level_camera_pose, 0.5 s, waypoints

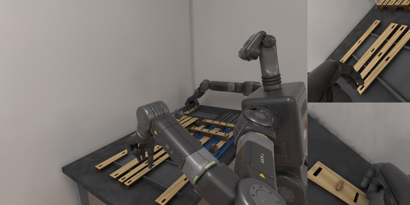R 259 495 1487, 1 100 0, -76 1 65, 26, tips 16 18 106, 16 76 107, 6 43 74, -10 40 66, -21 39 59. L -60 374 612, 0 100 0, 53 0 -85, 41, tips 15 -19 125, 24 -75 126, 6 -75 126, -10 -40 66, -21 -39 60. Base. Camera 502, -2 27 96, 100 8 0
R565624622501600500424501565026t500500500i500500500m500500500r500500500l500500500 L485593403500600500553500415041t500500500i500500500m500500500r500500500l500500500 B500500500

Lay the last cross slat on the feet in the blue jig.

R565627622501600500424501565026t500500501r500501499l500501499
